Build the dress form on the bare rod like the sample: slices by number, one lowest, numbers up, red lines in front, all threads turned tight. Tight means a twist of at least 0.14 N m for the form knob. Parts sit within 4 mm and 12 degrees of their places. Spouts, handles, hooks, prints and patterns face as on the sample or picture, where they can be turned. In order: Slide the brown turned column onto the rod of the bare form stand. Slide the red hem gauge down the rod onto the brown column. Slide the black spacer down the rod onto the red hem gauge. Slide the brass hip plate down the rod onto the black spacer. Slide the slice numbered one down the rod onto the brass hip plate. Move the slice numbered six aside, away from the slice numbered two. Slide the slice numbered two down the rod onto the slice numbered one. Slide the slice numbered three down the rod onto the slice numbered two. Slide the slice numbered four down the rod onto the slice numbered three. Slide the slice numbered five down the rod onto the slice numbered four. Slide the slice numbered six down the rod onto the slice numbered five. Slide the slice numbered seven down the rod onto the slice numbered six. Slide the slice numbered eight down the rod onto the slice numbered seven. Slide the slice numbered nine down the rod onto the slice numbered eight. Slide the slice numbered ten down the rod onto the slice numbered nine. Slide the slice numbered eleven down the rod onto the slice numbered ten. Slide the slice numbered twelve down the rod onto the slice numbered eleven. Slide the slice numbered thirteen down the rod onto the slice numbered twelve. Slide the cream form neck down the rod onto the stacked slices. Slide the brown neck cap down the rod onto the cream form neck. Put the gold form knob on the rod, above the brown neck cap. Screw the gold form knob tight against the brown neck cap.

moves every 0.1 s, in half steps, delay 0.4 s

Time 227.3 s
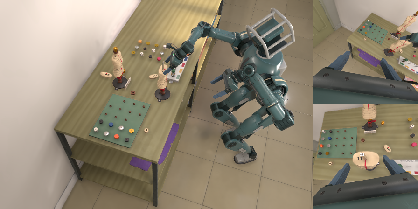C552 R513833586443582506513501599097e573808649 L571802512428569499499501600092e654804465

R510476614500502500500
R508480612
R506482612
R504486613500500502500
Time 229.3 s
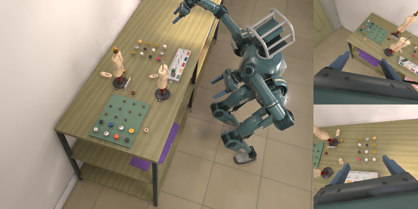C552 R527818696437578507511501599097e612822718 L571802512428569499499501600092e654804465

R508522612500504502500
R508522610500506502500
R508522612502508502500
R506522612502508502500
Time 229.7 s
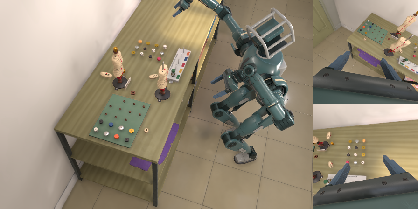C552 R528822720437577508513500599097e621827722 L571802512428569499499501600092e654804465

R506522612502508502500
R506518612502510502500
R507514608502512502500e477482489
R506510598502512502500e469472488
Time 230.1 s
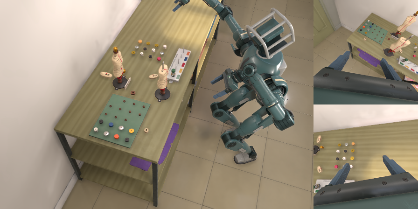C552 R530826744436576511517500598097e624829723 L571802512428569499499501600092e654804465

R506504581502510502500
R502502547
R500498516
hold
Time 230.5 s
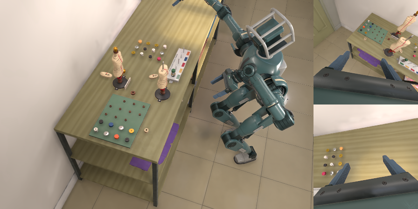C552 R531830768436575516524500597097e621827722 L571802512428569499499501600092e654804465

hold
hold
hold
B503499504
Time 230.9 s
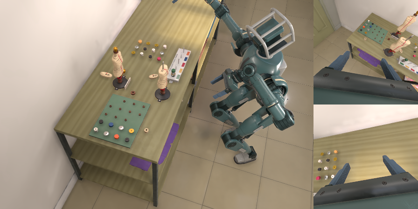C552 R532831776437575518527500596097e615822719 L571802512428569499499501600092e654804465

B509499514
B518499528
B527498542
B535498554
B541498563
